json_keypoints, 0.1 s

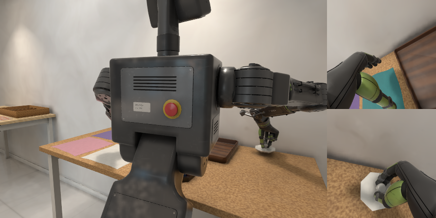R 627 -311 51, 0 0 -100, 83 -56 0, 15, tips 15 31 124, 24 59 125, 6 61 125, -10 40 58, -21 40 53. L 546 196 210, 0 0 -100, -100 0 0, 96, tips 15 12 123, 21 -106 124, 4 -106 125, -13 -107 122, -28 -104 102. Base. Camera -499 -218 386, 91 40 -14, 40 -91 1
{"right": {"points": [626.6, -311.2, 170.7, 612.4, -301.5, 50.7, 641.1, -320.7, 50.7], "thumb": [15.0, 30.8, 123.9], "index": [24.0, 59.5, 125.2], "middle": [5.7, 61.3, 125.2], "ring": [-9.9, 40.1, 57.8], "little": [-21.3, 39.9, 52.6]}, "left": {"points": [546.8, 196.2, 330.3, 488.5, 196.2, 210.5, 604.5, 196.2, 210.2], "thumb": [15.0, 12.0, 123.1], "index": [21.1, -105.7, 124.2], "middle": [4.0, -106.2, 125.3], "ring": [-12.6, -106.9, 121.5], "little": [-28.1, -104.4, 102.2]}, "base": [0.0, 0.0, 0.000]}

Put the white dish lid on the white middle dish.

{"right": {"points": [622.5, -306.8, 200.7, 614.2, -301.1, 80.7, 631.0, -312.3, 80.7], "thumb": [16.5, 43.8, 119.9], "index": [22.5, 52.0, 123.2], "middle": [5.9, 55.6, 122.7], "ring": [-10.0, 40.7, 57.2], "little": [-21.0, 40.3, 52.2]}, "left": {"points": [546.7, 196.4, 330.4, 488.3, 196.3, 210.5, 604.3, 196.3, 210.2]}, "base": [0.1, 0.0, 0.000]}
